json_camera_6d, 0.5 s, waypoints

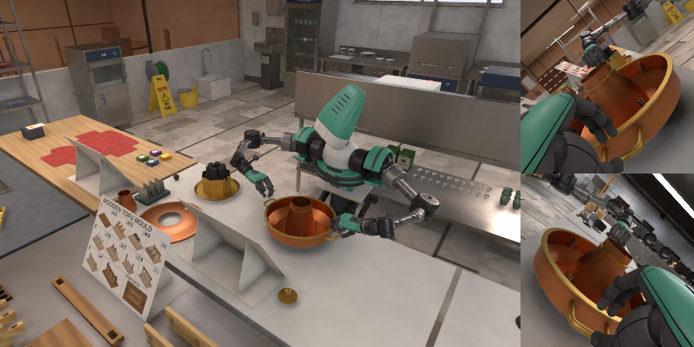R 32 98 1611, 33 93 15, 65 -11 -75, 24, tips 15 27 125, 24 66 125, 6 67 125, -10 40 66, -22 39 60. L 318 233 1375, -32 63 71, 66 69 -31, 24, tips 15 -27 124, 23 -66 125, 6 -66 125, -10 -40 66, -21 -39 59. Base. Camera 981, 0 -88 -48
{"right": {"position": [0.032, 0.098, 1.611], "rotation": [0.685, -0.350, 0.639, 0.648, -0.107, -0.754], "gripper": 0.024, "thumb": [0.015, 0.027, 0.125], "index": [0.024, 0.066, 0.125], "middle": [0.006, 0.067, 0.125], "ring": [-0.010, 0.040, 0.066], "little": [-0.022, 0.039, 0.060]}, "left": {"position": [0.318, 0.233, 1.375], "rotation": [0.682, -0.364, 0.635, 0.658, 0.685, -0.313], "gripper": 0.024, "thumb": [0.015, -0.027, 0.124], "index": [0.023, -0.066, 0.125], "middle": [0.006, -0.066, 0.125], "ring": [-0.010, -0.040, 0.066], "little": [-0.021, -0.039, 0.059]}, "base": [0.000, 0.000, 0.000]}

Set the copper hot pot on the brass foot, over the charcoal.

{"right": {"position": [0.039, 0.135, 1.626], "rotation": [0.691, -0.348, 0.634, 0.646, -0.097, -0.757], "gripper": 0.025, "thumb": [0.015, 0.027, 0.125], "index": [0.024, 0.066, 0.125], "middle": [0.006, 0.067, 0.125], "ring": [-0.010, 0.040, 0.066], "little": [-0.021, 0.039, 0.060]}, "left": {"position": [0.313, 0.261, 1.396], "rotation": [0.689, -0.351, 0.634, 0.645, 0.697, -0.315], "gripper": 0.024, "thumb": [0.015, -0.027, 0.124], "index": [0.023, -0.066, 0.125], "middle": [0.006, -0.066, 0.125], "ring": [-0.010, -0.040, 0.065], "little": [-0.021, -0.039, 0.059]}, "base": [0.000, 0.000, 0.000]}
